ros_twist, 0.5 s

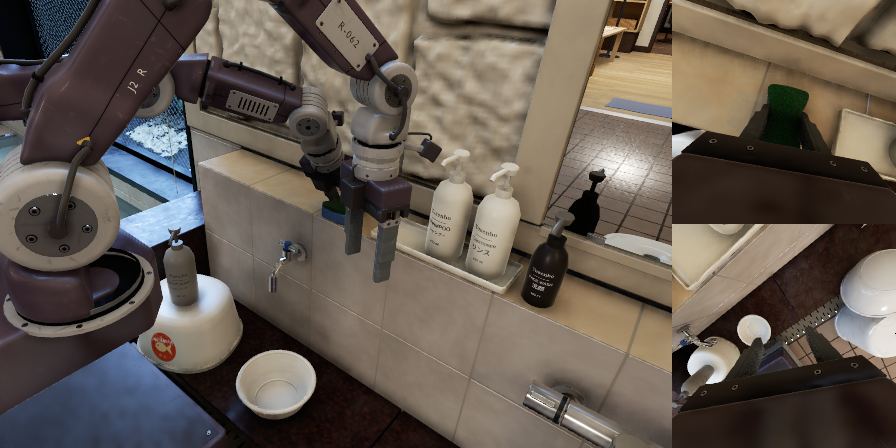R 400 -333 462, -1 0 -100, -37 -93 0, 70. L 602 -141 413, 52 4 -85, 7 -100 0, 47. Camera -85 -644 851, 69 53 -50, 63 -78 4

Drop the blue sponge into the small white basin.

right_twist: {linear: {x: 0.000, y: 0.000, z: 0.000}, angular: {x: 0.00, y: 0.00, z: 0.00}}
right_gripper: {position: 0.070}
left_twist: {linear: {x: 0.006, y: 0.110, z: 0.002}, angular: {x: 0.00, y: 0.01, z: -0.04}}
left_gripper: {position: 0.045}
